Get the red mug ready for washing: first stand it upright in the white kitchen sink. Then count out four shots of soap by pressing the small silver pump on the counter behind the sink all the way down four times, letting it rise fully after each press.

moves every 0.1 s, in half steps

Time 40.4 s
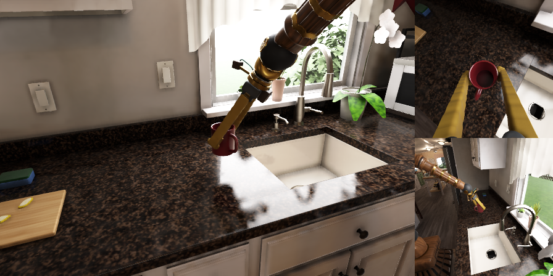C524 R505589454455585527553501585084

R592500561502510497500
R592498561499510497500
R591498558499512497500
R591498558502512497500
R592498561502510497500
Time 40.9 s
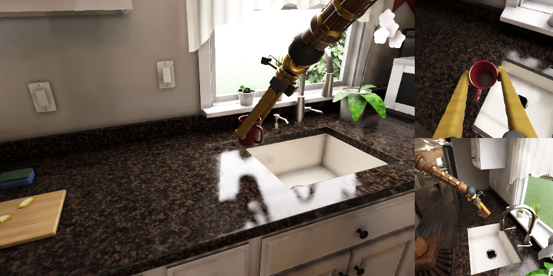C524 R532588472458585531561501580084

R592498561501510498500
R592502561501510498500
R590506560501510498500
R584522555500508496500
R575544550500508496500
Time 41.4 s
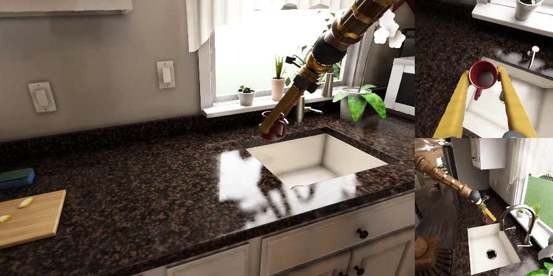C524 R555592488460585534566501575084

R555568536
R536586522
R516596512
R505600503
R500600500
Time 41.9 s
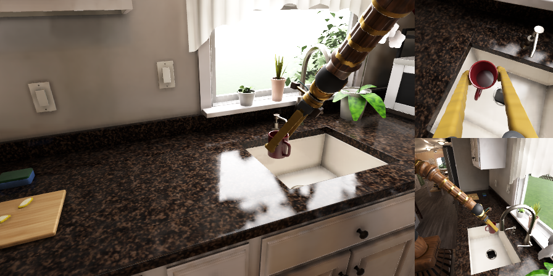C524 R562617492462585535567500574084

R499600497
R501598498
R501598498
R500598500
R500598500
